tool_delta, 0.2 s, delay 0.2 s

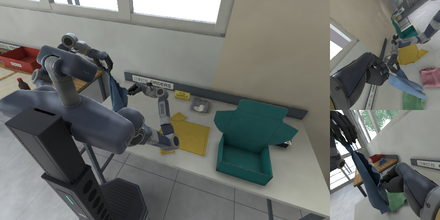R -216 662 918, -89 42 -15, -28 -27 92, 0, tips 15 42 125, 22 52 126, 4 48 125, -12 47 121, -28 49 110. L -322 498 907, 30 95 3, -96 30 -1, 0, tips 15 -41 122, 21 -55 124, 4 -55 125, -12 -51 122, -27 -54 110. Base. Camera 923, 2 66 75, 100 -4 0

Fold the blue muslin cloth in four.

R509498470487486519500t501510497i499494498m500497499r500501500l500501500 L483510505504499478500t500497499i500502499m500500500l500500500 B500500500
